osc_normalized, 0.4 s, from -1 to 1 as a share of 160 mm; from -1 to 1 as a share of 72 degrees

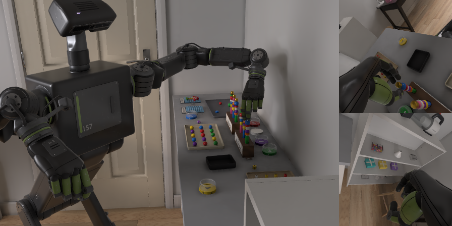R 390 -284 239, 0 1 -100, 99 16 0, 13, tips 17 27 106, 18 67 107, 7 44 74, -10 40 66, -21 39 60. L 288 537 163, 0 0 -100, -35 94 0, 19, tips 15 -30 124, 23 -64 125, 6 -64 125, -10 -41 64, -22 -40 57. Base. Camera 1014 -620 660, -66 67 -34, 72 69 -4

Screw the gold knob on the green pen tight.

[-0.005, 0.000, 0.002, 0.000, 0.000, 0.000, 0.73, 0.000, 0.000, 0.000, 0.000, 0.000, 0.000, 0.000, 0.000, 0.000, 0.000, 0.000, 0.000, 0.000, 0.000, 0.000, -0.008, 0.005, 0.001, 0.004, 0.003, 0.532, 0.60, 0.000, 0.000, 0.000, 0.000, 0.000, 0.000, 0.000, 0.000, 0.000, 0.000, -0.001, 0.012, -0.005, -0.001, 0.007, 0.000, 0.000, 0.000]
